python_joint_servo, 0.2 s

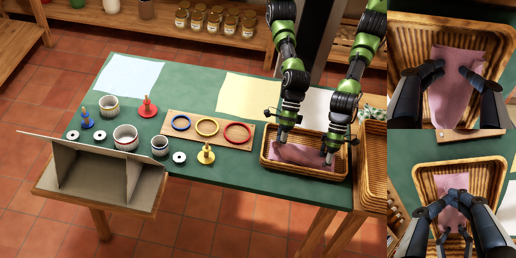R joints -14 28 64 -13 -51 -161, 701 -88 77, 4 0 -100, -100 0 -4, 0, tips 0 -5 145, 12 2 147, -12 2 147. L joints -14 34 45 -14 -41 -159, 707 81 25, 0 0 -100, 100 0 0, 25, tips 0 22 145, 12 -20 146, -12 -20 146. Torso joints 748. Base. Camera 1642 -218 1187, -63 -13 -76, -22 97 1
right.servo_j([-0.244, 0.489, 1.112, -0.221, -0.884, -2.818])
right.gripper.move(0.000)
right.move_thumb(0.000, -0.005, 0.145)
right.move_index(0.012, 0.002, 0.147)
right.move_middle(-0.012, 0.002, 0.147)
left.servo_j([-0.248, 0.594, 0.791, -0.241, -0.713, -2.769])
left.gripper.move(0.025)
left.move_thumb(0.000, 0.022, 0.145)
left.move_index(0.012, -0.020, 0.146)
left.move_middle(-0.012, -0.020, 0.146)
torso.move(0.748)
base.move(0.000, 0.000, 0.000)

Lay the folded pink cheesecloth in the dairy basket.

right.move_thumb(0.000, 0.027, 0.122)
right.move_index(0.012, -0.024, 0.130)
right.move_middle(-0.012, -0.025, 0.130)
left.servo_j([-0.250, 0.543, 0.879, -0.234, -0.751, -2.778])
left.gripper.move(0.032)
left.move_thumb(0.000, 0.025, 0.146)
left.move_index(0.012, -0.024, 0.146)
left.move_middle(-0.012, -0.024, 0.147)
